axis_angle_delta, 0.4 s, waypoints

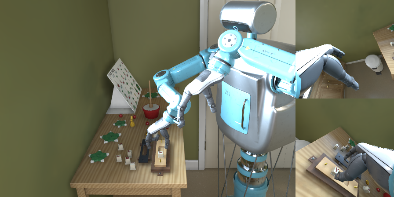R 490 -52 83, 0 0 -100, 91 -41 0, 40, tips 15 8 124, 15 82 125, 6 43 71. L 463 256 374, 0 0 -100, -100 -7 0, 96, tips 15 12 123, 21 -106 124, 4 -106 125. Base. Camera 817 884 729, -28 -88 -38, -94 33 -7

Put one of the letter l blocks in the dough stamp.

right position: 12.1 0.3 0.9; rotation: 0.14 0.32 0.94 2.3; gripper: 3.8; thumb: 0.0 0.3 0.0; index: 0.0 0.1 0.0; middle: 0.0 0.0 0.2
left position: 0.0 0.0 0.0
base: 0.0 0.0 0.0
